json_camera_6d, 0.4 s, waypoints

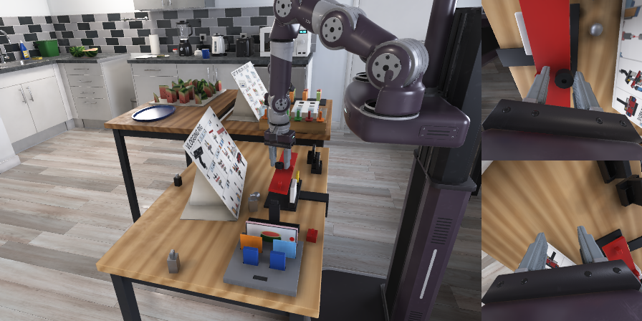R 152 -163 1314, 3 90 43, 77 25 -58, 52. L 138 10 1078, 7 89 46, -87 -17 47, 41. Base. Camera 607, -3 -90 -43
{"right": {"position": [0.152, -0.163, 1.314], "rotation": [0.633, -0.347, 0.692, 0.774, 0.248, -0.583], "gripper": 0.052}, "left": {"position": [0.138, 0.010, 1.078], "rotation": [-0.493, 0.433, -0.755, -0.867, -0.170, 0.469], "gripper": 0.041}, "base": [0.000, 0.000, 0.000]}

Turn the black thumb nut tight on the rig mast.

{"right": {"position": [0.153, -0.164, 1.314], "rotation": [0.633, -0.346, 0.692, 0.773, 0.247, -0.584], "gripper": 0.052}, "left": {"position": [0.141, 0.012, 1.074], "rotation": [0.419, 0.418, -0.806, -0.907, 0.219, -0.359], "gripper": 0.040}, "base": [0.000, 0.000, 0.000]}
